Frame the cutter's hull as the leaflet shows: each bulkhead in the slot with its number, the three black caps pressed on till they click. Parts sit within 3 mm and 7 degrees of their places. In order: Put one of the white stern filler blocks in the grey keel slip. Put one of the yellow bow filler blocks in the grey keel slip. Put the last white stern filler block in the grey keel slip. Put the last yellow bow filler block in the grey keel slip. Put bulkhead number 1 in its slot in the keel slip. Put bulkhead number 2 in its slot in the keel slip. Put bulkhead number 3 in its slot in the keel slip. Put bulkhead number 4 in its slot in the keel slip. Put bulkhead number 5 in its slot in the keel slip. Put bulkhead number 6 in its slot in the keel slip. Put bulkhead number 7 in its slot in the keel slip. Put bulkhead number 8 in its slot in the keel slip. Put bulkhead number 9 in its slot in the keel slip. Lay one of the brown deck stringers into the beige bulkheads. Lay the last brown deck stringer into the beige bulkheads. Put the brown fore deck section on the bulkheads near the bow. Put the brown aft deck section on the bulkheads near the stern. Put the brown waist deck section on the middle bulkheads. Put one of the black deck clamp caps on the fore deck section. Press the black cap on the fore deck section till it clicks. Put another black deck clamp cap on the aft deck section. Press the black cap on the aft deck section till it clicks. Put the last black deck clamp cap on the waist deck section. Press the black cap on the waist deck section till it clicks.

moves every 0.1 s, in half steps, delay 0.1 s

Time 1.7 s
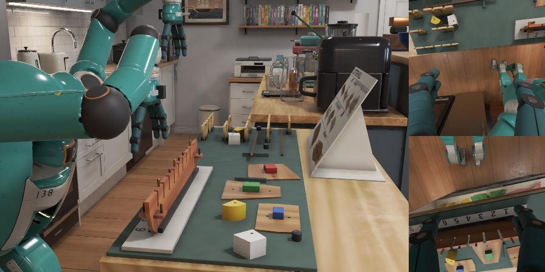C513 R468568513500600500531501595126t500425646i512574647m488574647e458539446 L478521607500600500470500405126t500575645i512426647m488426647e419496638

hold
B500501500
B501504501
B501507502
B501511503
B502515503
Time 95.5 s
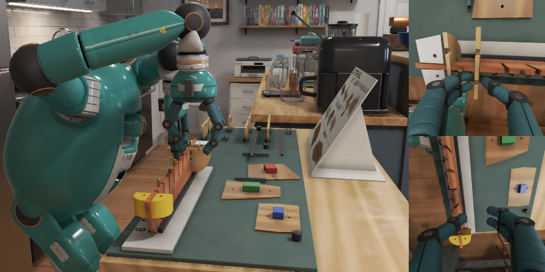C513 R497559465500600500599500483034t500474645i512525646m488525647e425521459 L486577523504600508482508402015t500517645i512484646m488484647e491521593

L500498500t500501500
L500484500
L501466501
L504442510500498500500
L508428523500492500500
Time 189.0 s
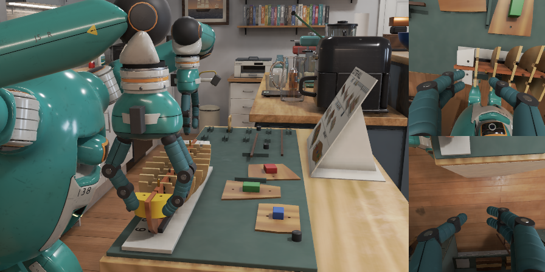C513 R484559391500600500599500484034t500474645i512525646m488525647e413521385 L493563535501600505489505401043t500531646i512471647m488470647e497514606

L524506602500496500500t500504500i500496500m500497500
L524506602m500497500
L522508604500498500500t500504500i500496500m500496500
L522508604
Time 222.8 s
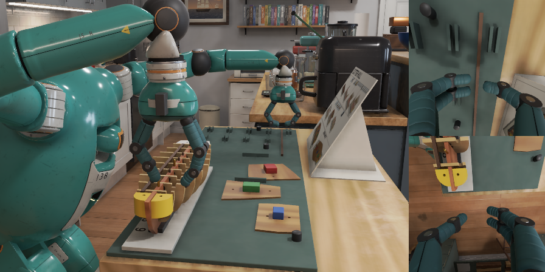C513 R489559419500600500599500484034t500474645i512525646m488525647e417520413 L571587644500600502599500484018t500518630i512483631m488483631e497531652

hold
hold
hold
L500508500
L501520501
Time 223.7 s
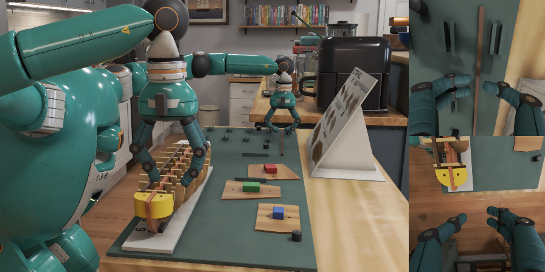C513 R489559419500600500599500484034t500474645i512525646m488525647e417520413 L571594644500600502599500484018t500518630i512483631m488483631e497533653

L500510500499500499500
L500504500
hold
Lt500496500i500505500m500505500
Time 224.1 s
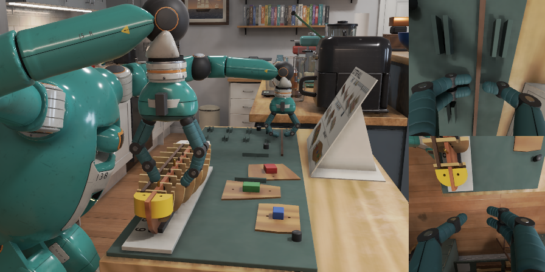C513 R489559419500600500599500484034t500474645i512525646m488525647e417520413 L571598644500600501599500484017t500517630i512484631m488483631e497535653

Lt500495500
Li500505500m500506500
Lt500496500i500506500m500506500
Lt500497500i500506500m500506500
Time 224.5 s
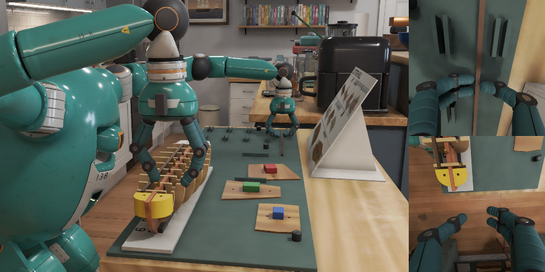C513 R489559419500600500599500484034t500474645i512525646m488525647e417520413 L571598644500600501599500484008t500513630i512488631m488488631e497535653

Lt500497500i500506500m500506500
Lt500501499i500501499m500501499
Lt500499498i500501498m500501498
Lt500497497i500502497m500502497
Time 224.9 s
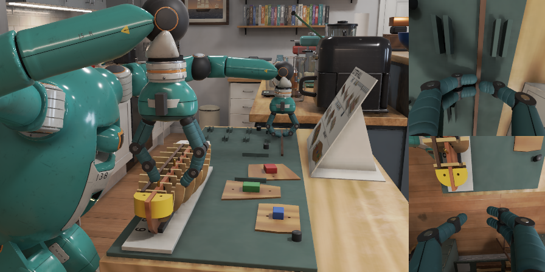C513 R489559419500600500599500484034t500474645i512525646m488525647e417520413 L571597644500600501599500484003t500512630i512492631m488492631e497535653

Lt500497498i500502499m500502499
Lt500497499
hold
L500498500i500502499
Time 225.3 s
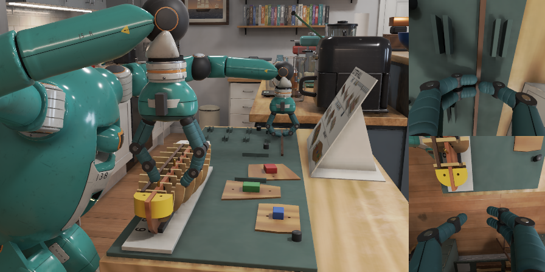C513 R489559419500600500599500484034t500474645i512525646m488525647e417520413 L571597644500600501599500484002t500511629i512492630m488492630e497535653

L500486500i500503499m500502499
L497470497
L492458489
L489456477
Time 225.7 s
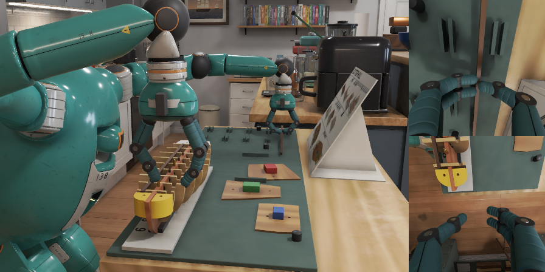C513 R489559419500600500599500484034t500474645i512525646m488525647e417520413 L571593644500600501599500484002t500511629i512493631m488492630e496533653

L486468474
L485482473
L475486454
L464484431
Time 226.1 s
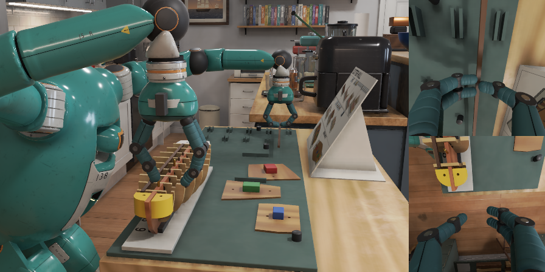C513 R489559419500600500599500484034t500474645i512525646m488525647e417520413 L567587638501600501599500484002t500511629i512493631m488492630e494530655

L458482419
L452482413
L451482409500500503500e500484494
L452482410e503480489
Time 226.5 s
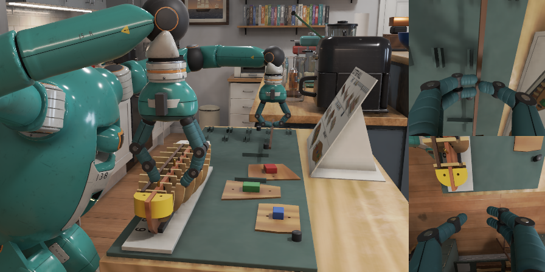C513 R489559419500600500599500484034t500474645i512525646m488525647e417520413 L558583620501600501599499484002t500511629i512493631m488493630e492527657

L452484410
L452484410
L452482410
L452482410
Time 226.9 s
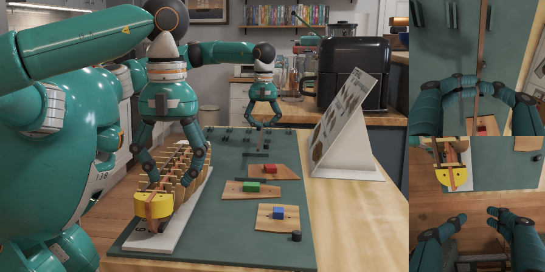C513 R489559419500600500599500484034t500474645i512525646m488525647e417520413 L547579600500600501599500484002t500511629i512493631m488493630e494524653

L452482410
L452484410
L452484410e522482454
L452482410
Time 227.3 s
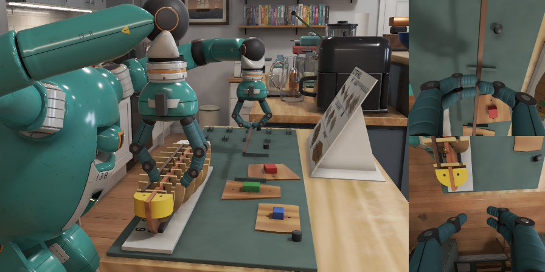C513 R489559419500600500599500484034t500474645i512525646m488525647e417520413 L536576580500600501599500484002t500511629i512493631m488493630e498522646

L452482410
L452484410
L455482410
L452482410
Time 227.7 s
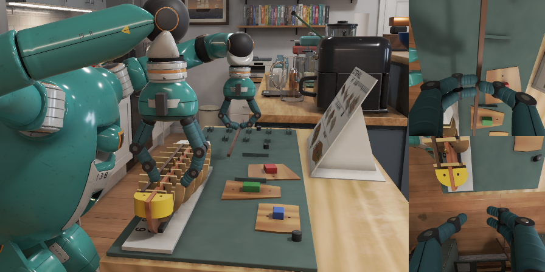C513 R489559419500600500599500484034t500474645i512525646m488525647e417520413 L526572560500600501599500484002t500511629i512493631m488493630e503518633

L452482410e511478428
L452484410
L452486410
L452488407
